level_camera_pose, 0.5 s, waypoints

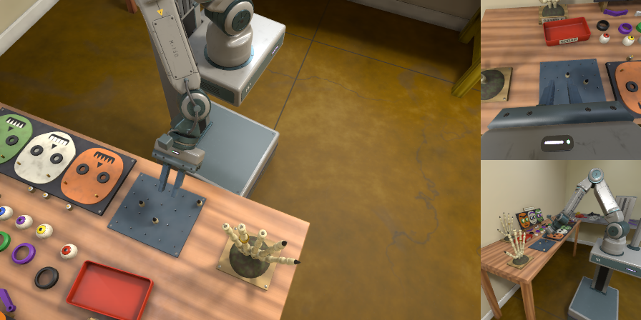R -152 759 326, -29 71 -64, -93 -4 38, 24. Base. Camera 871, 3 88 48, 100 -3 0
R462690331471571436407496538024 B500500500

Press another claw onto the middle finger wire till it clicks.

R443701337473571435407500537024
